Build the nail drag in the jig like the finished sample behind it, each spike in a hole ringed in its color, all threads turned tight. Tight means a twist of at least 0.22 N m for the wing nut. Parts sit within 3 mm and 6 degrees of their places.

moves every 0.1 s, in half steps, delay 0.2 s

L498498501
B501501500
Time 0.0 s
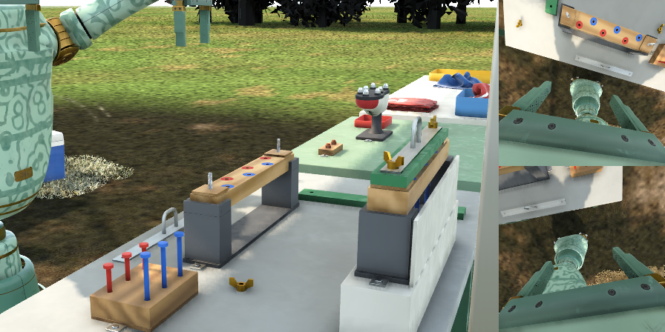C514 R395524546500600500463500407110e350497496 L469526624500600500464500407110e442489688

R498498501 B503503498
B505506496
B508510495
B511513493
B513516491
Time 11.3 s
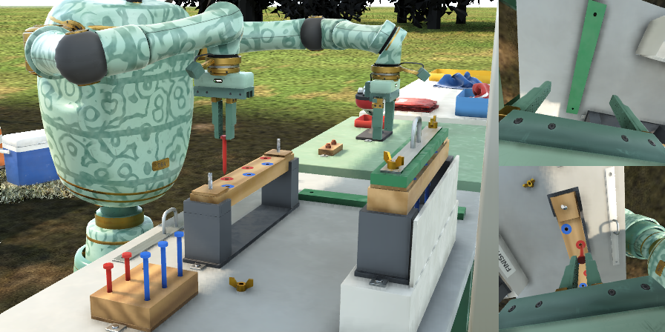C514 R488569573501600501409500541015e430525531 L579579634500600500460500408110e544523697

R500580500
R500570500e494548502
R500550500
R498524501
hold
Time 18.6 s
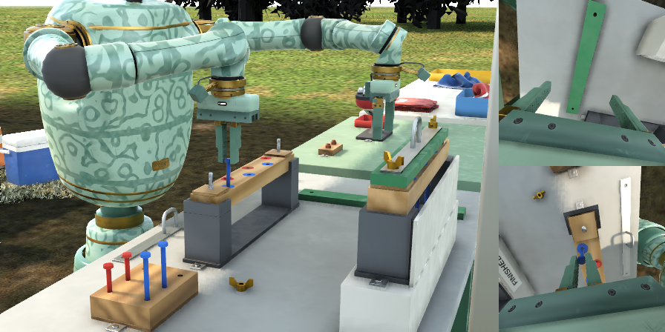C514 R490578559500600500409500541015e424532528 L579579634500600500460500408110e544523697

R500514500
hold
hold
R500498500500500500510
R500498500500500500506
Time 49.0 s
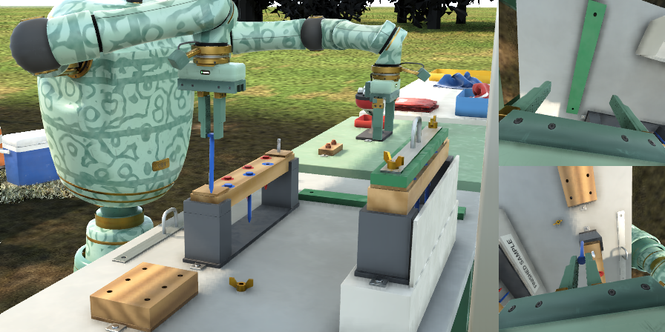C514 R485560540500600499409500541015e415519525 L579579634500600500460500408110e544523697

R541484603
R539488603
R540490604
R540492604
R541494603
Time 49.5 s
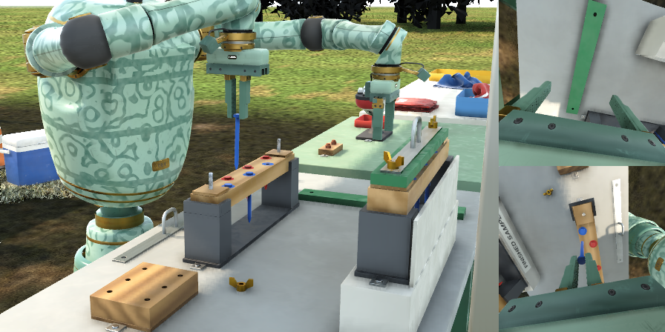C514 R496557567500600500409500541015e434518533 L579579634500600500460500408110e544523697

R541498603e574510563
R539504600e568512564
R533512587
R527516569
R517520544502500499500
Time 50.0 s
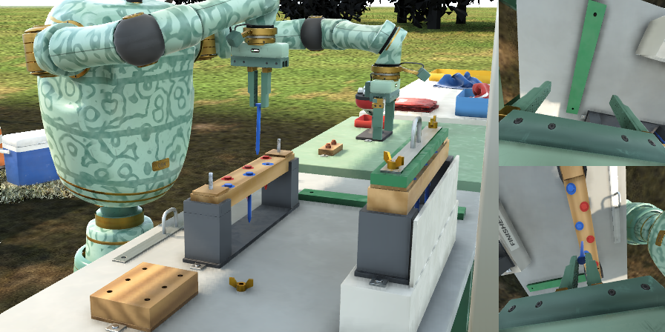C514 R505556592499600500409500541015e453519549 L579579634500600500460500408110e544523697

R507522524
R501514509
hold
hold
R500518500
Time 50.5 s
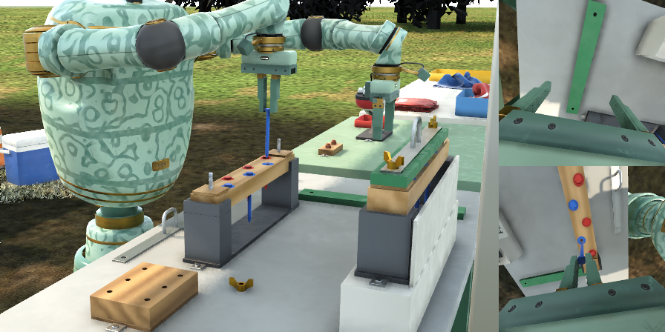C514 R511561605500600500409500541015e459521556 L579579634500600500460500408110e544523697

R502540499500500497500
R502562499
R500578500
R498590501e494566499
R498592501e493568500
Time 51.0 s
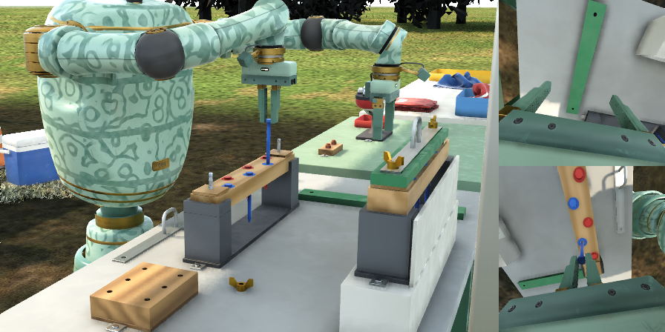C514 R511569605501600500409501541015e459527555 L579579634500600500460500408110e544523697

R498574501e494552502
R500550500
R500524500
hold
hold
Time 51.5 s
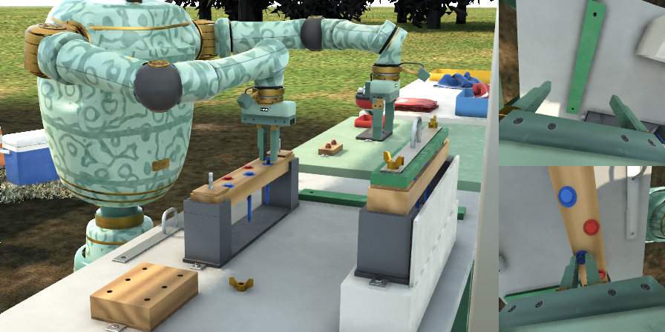C514 R511588605501600500409501540015e457541555 L579579634500600500460500408110e544523697

hold
R500498500500500500510
R500498500500500500506
hold
hold
R499490498 L498512501500500500493
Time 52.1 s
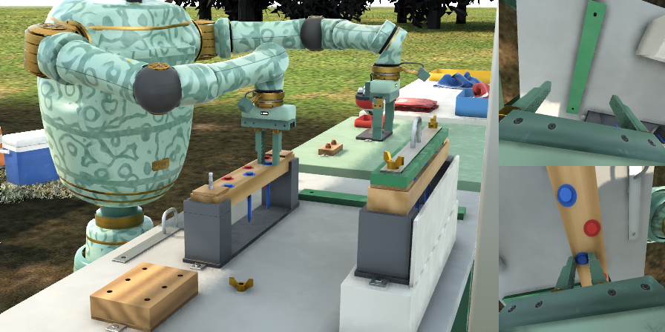C514 R511590605501600500409501540021e457541555 L579579634500600500460500408110e544523697

R498478494 L500540500
R495468479 L501572502500500500473
R489468457499498498500 L501596502
R483472431500494500500 L498608501500500500491
R478476410500492500500 L497612500
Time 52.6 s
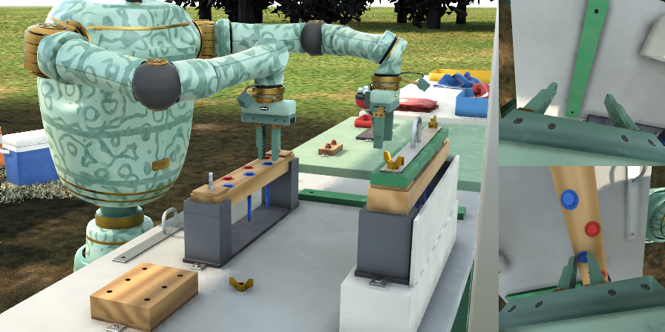C514 R511586603501600500409501540021e457539554 L580587635500600500460500408081e544527697

R474480398500492500500e445482443 L500598500499500498500
R474484391500494500500e439488445 L500574500
R474488391498494501500e442486453 L500544500
R475492393498492501500 L498518501
R475494393498492501500
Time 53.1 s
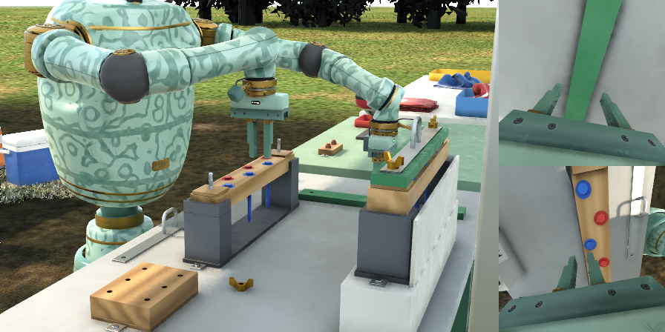C514 R505581580502600501406501535021e444534540 L580613635500600501460500408072e542540694

R474494391500492500500
R474496391500494500500 L500498500
R474498391500494500500
R475498393498492501500
R475498393498492501500
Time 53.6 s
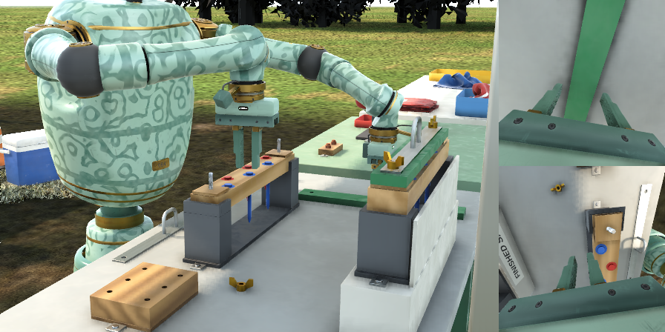C514 R499579554501600501404501529021e428530530 L580616635500600500460500408072e542542694

R475500393498494501500
R477500391500494500500
R476502394500492500500e487500495
R477500396499492498500
R478502407497494500500
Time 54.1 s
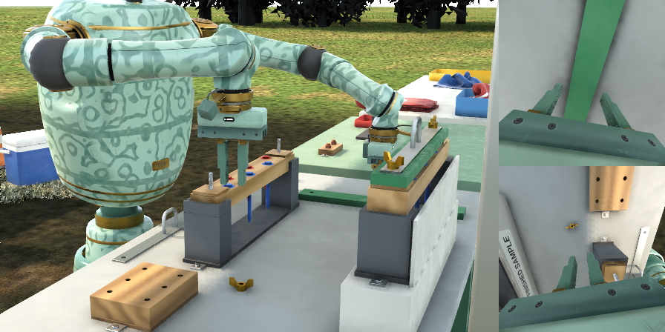C514 R492579522500600501403500522021e420527526 L580616635500600500460500408072e542542694

R483500428
R490500455
hold
R500498497
hold
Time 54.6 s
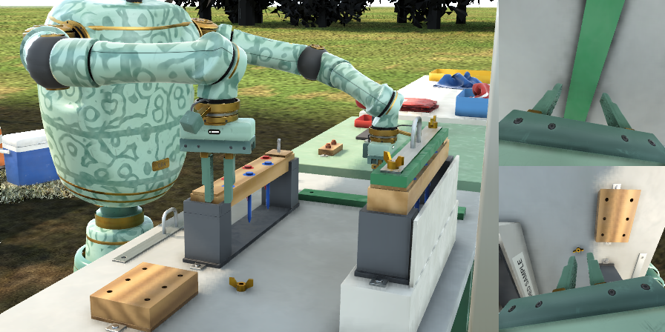C514 R487580501500600500402500518021e419526526 L580616635500600500460500408072e542542694

hold
hold
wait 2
R500500503
hold
hold
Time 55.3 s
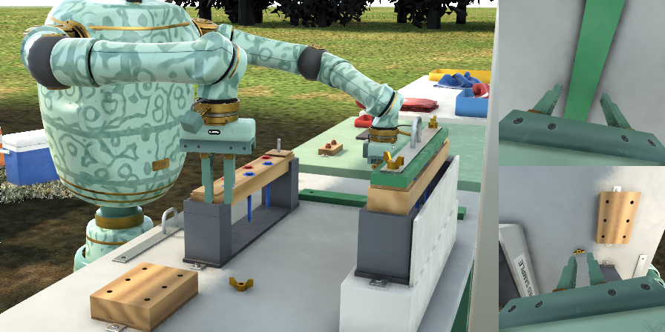C514 R487579500500600500402500518021e419526526 L580616635500600500460500408072e542542694

hold
L499516498
L499532498
L499536498
L500528500
hold
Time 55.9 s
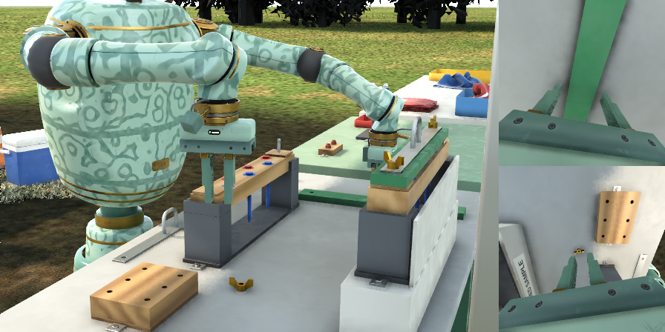C514 R487580501500600500402500518021e419526526 L580619634500600500460501408072e542544692

L498504501
hold
hold
L500498500500500500460
L500498500500500500460
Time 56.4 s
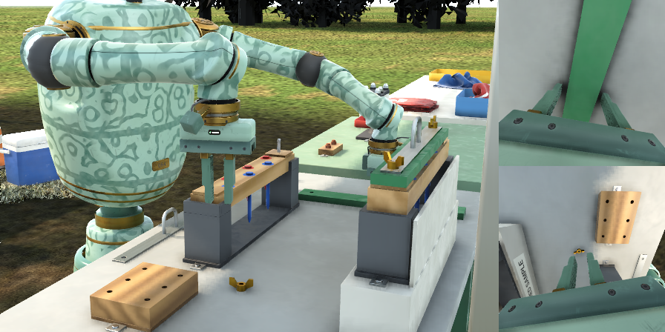C514 R487580501500600500402500518021e419526526 L580623634500600500460500408072e541546691

L500498500500500500460
L498500501500500500490
L497486500500504500490
L494460499500510500490
L488434494499518498500
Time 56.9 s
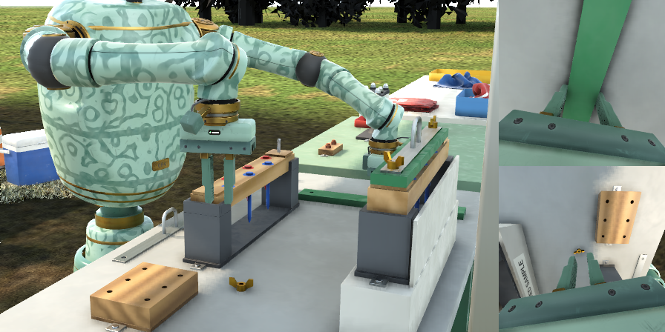C514 R487580501500600500402500518021e419526526 L580623634500600501460501408051e541546691

L473420490500528500500
L460418482500536500500
L450422474500538500500
L442430470501538502500
L436436469501538502500
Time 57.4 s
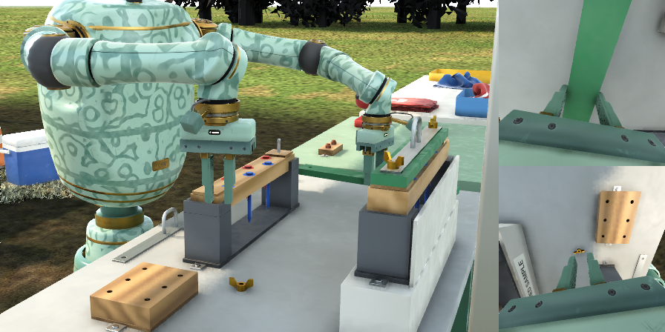C514 R487580501500600500402500518021e419526526 L574606631501600500440500420051e543538695

L432440467500538500500
L430444464500538500500
L427448463501538502500
L426452462501538502500e498468470
L426454462500538500500
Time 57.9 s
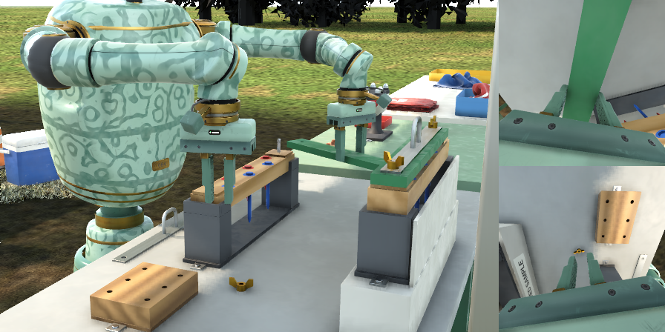C514 R487580501500600500402500518021e419526526 L559592623501600500419501442051e543531694

L424456463500538500500
L422458462500538500500
L422462460500538500500
L422466460500538500500
L419470459500538503500
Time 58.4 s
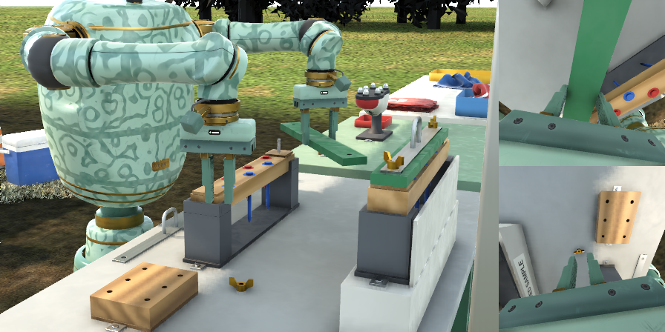C514 R487580501500600500402500518021e419526526 L538579612501600500403501477051e542524685

L419472459498538501500
L419476459500538500500
L418482458500538500500
L418490458500536500500
L424500463500534500500
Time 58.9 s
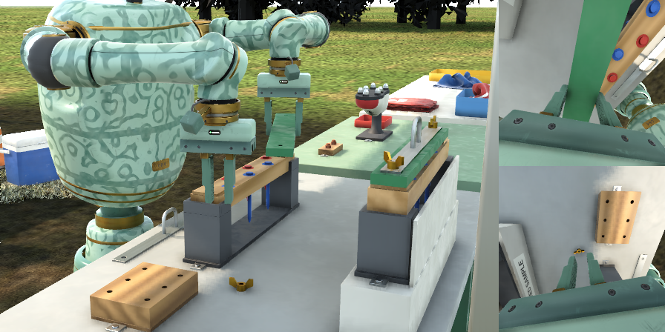C514 R487580501500600500402500518021e419526526 L517572600500600500401500512051e538519671

L436510469498530501500
L455520478498524501500
L474528487498516501500
L488526494500510500500
Le498520497
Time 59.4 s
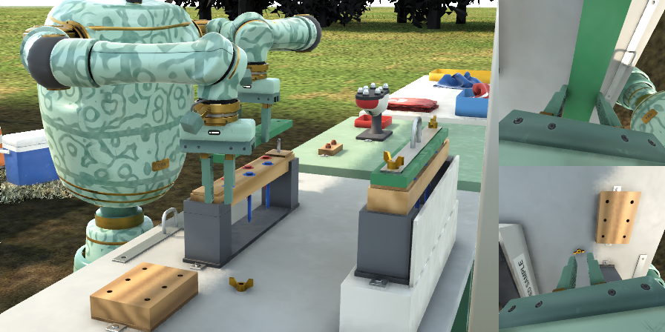C514 R487580501500600500402500518021e419526526 L501575592500600500407500538051e532521658

hold
hold
hold
hold
hold
hold
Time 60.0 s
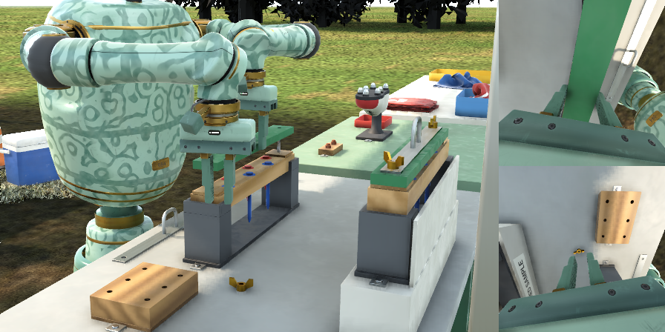C514 R487580501500600500402500518021e419526526 L500578591500600500409500540051e531525656

hold
L497500495500502500500
L495502489
L496504491
L499506496
L500508500
L500514503
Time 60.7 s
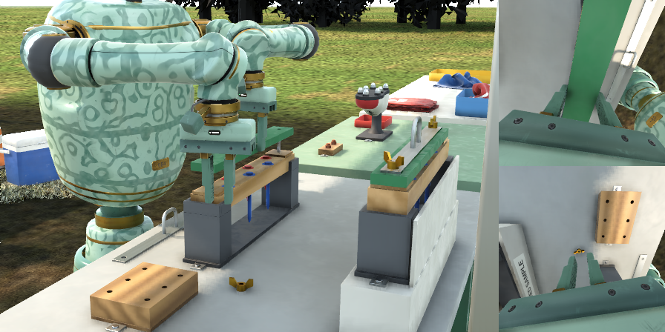C514 R487580500500600500402500518021e419526526 L500579590500600500409500541051e530526655

L498526501
L498536501
L500534500
L498526501
L498512501
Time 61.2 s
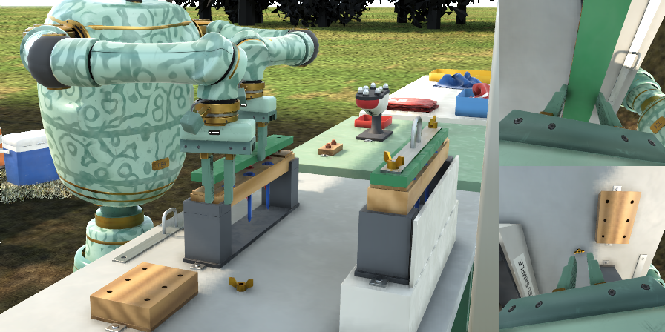C514 R487580501500600500402500518021e419526526 L500584589500600500409500541051e530530655

hold
hold
L500498500498500501513
hold
L500500503
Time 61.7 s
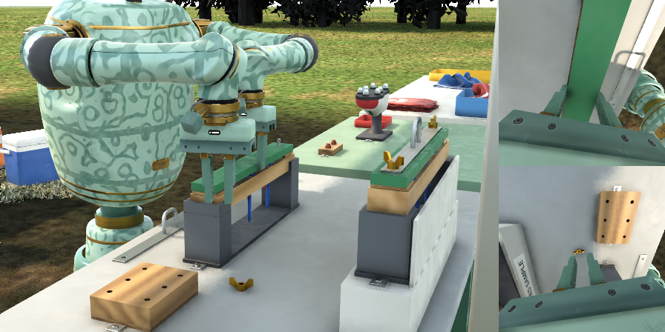C514 R487580501500600500402500518021e419526526 L500588589500600500409500541051e530532655

hold
L498496501502502499500
L498474501502506499500
L496452501499510498500
L486444500500524500500
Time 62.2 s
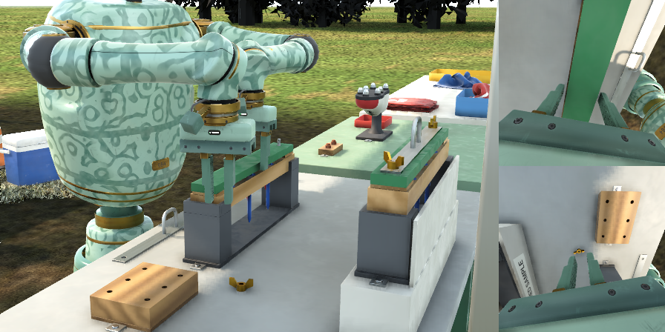C514 R487580501500600500402500518021e419526526 L500588590500600500409500542064e530532655

L474448501500538500504
L456464500500546500500
L437484498500550500504
L420506498500560500500
L407524500500570500505e464542457
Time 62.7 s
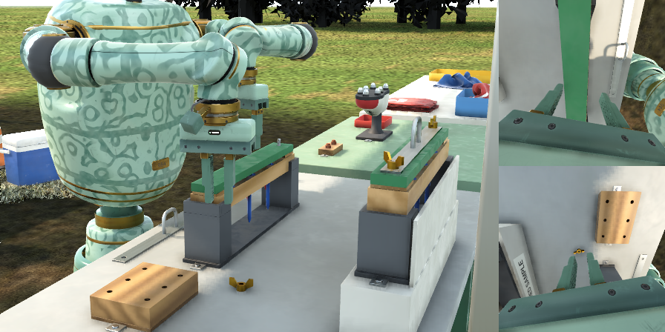C514 R487580501500600500402500518021e419526526 L494576589500600500422500563068e529525653

L404540500500576500500e457560457
L407554500500578500500
L417564500498580501500
L428574502498578501500
L444580501498574501500
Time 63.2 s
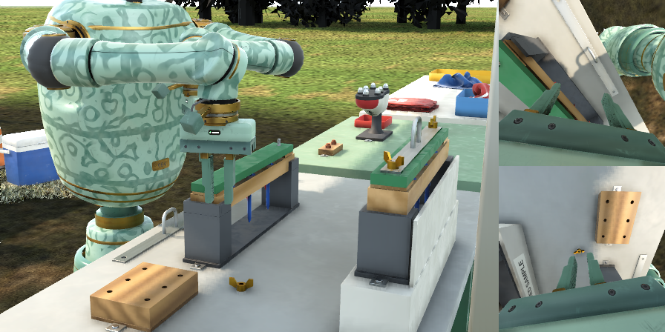C514 R487579500500600500402500518021e419526526 L472584589500600500475500597078e519536642

L461580501498566501503e460586502
L477566502499548498500e470572509
L490548503499530498500
L498524501500514500500
hold
